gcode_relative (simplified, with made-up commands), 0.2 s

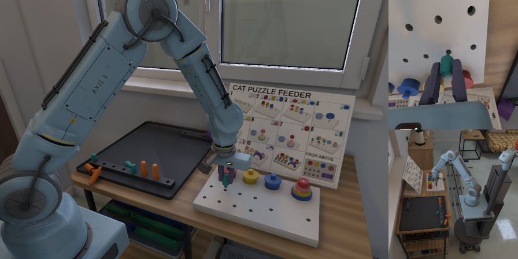R 428 -279 71, 0 0 -100, 0 100 0, 19. Base. Camera -156 -474 532, 81 39 -44, 42 -91 -3

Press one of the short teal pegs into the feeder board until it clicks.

G91 G1 X-0.2 Y-0.3 Z-4.8 A0.0 B0.0 C0.0 S0.3
